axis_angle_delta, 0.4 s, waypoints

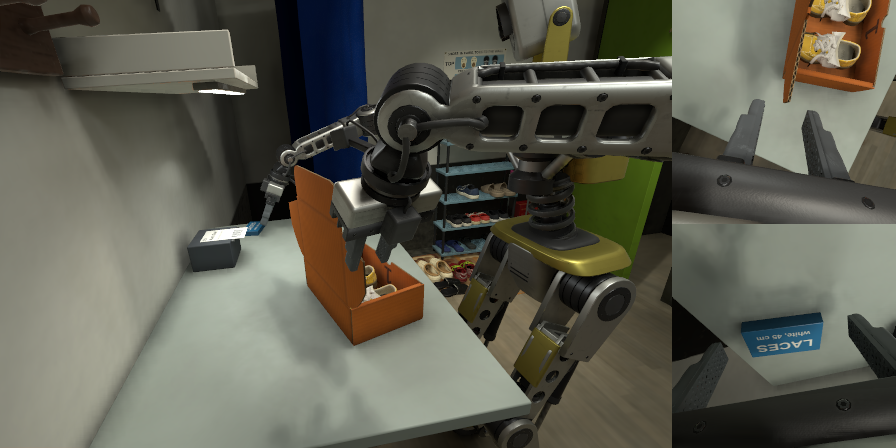R 617 -462 56, 42 -9 -90, 20 98 -1, 110. L 496 226 210, 8 -45 -89, -98 -17 0, 36. Base. Camera 617 600 412, -20 -91 -36, -97 24 -7

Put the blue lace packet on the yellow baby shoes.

right position: 4.6 -1.5 0.3; rotation: -0.16 -0.85 -0.50 12.8
left position: 0.0 0.0 0.0
base: 0.0 0.0 0.0
